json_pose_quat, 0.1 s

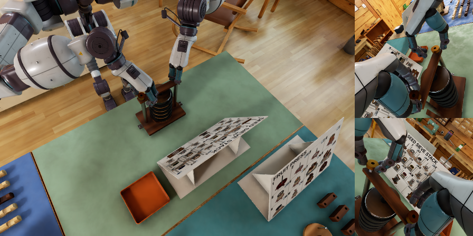R 709 8 256, 0 0 -100, 89 45 0, 48, tips 21 23 153, 34 92 155, 9 92 154. L 690 173 268, -1 0 -100, -76 65 0, 20, tips 22 -36 153, 34 -75 155, 9 -77 154. Base. Camera 1147 -133 937, -37 27 -89, 51 86 5
{"right": {"position": [0.709, 0.008, 0.256], "rotation": [0.000, -0.526, -0.850, 0.000], "gripper": 0.048, "thumb": [0.021, 0.023, 0.153], "index": [0.034, 0.092, 0.155], "middle": [0.009, 0.092, 0.154]}, "left": {"position": [0.690, 0.173, 0.268], "rotation": [0.003, 0.417, -0.909, 0.000], "gripper": 0.020, "thumb": [0.022, -0.036, 0.153], "index": [0.034, -0.075, 0.155], "middle": [0.009, -0.077, 0.154]}, "base": [0.000, 0.000, 0.000]}

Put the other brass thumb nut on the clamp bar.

{"right": {"index": [0.034, 0.092, 0.154]}, "left": {"position": [0.690, 0.173, 0.265], "gripper": 0.004, "thumb": [0.025, -0.052, 0.149], "index": [0.032, -0.065, 0.151], "middle": [0.009, -0.070, 0.151]}}
